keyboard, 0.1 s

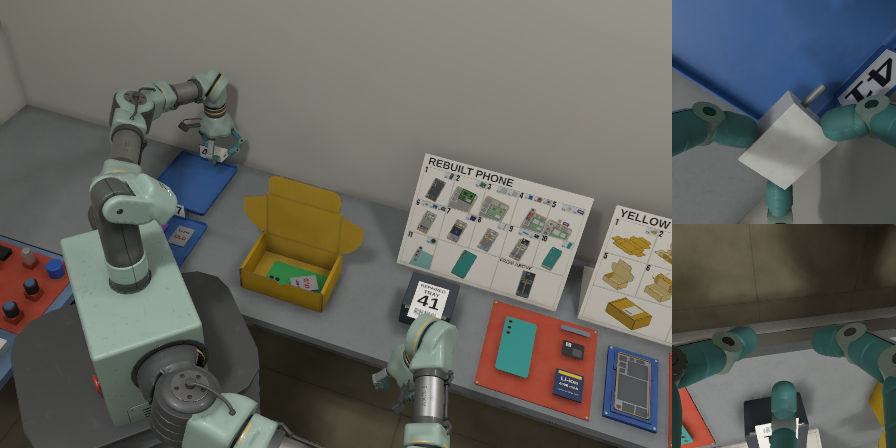R 194 1190 745, -10 97 24, -61 -25 75, 40, tips 0 -28 147, 25 14 146, -24 14 146. L -265 1269 1533, 0 100 0, -73 0 68, 45, tips 0 33 133, 22 -13 131, -26 -19 134. Base. Camera 2151, 4 71 71, 100 -6 0

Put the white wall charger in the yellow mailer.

L> a1 r4 s19 e2 x15 index -1 -2 -1 middle -1 1 0
